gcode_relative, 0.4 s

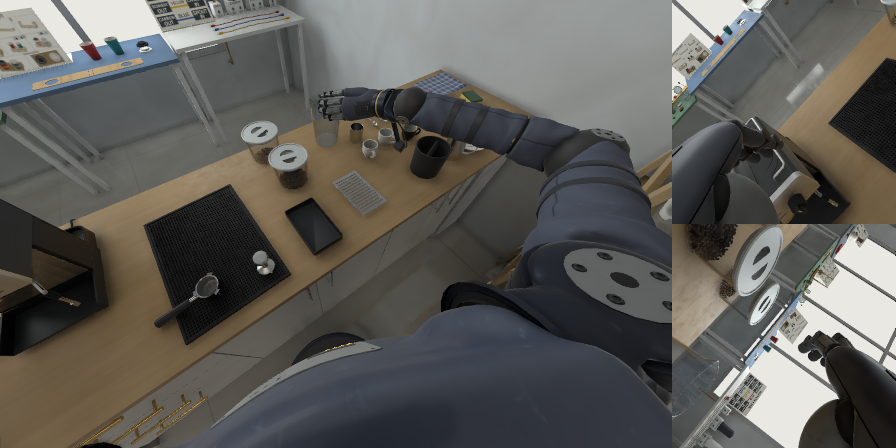R 700 -298 284, 94 -23 -23, 18 96 -19, 96, tips 15 -36 106, 21 130 107, 4 131 108, -13 131 104, -31 124 85. L 399 467 392, 0 0 -100, -100 0 0, 96, tips 15 12 123, 21 -106 124, 4 -106 125, -13 -107 122, -28 -104 102. Base. Head -21 58. Camera 115 -25 640, 50 -20 -84, -37 -93 0

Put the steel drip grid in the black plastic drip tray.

T1 G91 G1 X-14.7 Y-49.9 Z-94.1 A-3.5 B26.3 C-7.7 S96.0
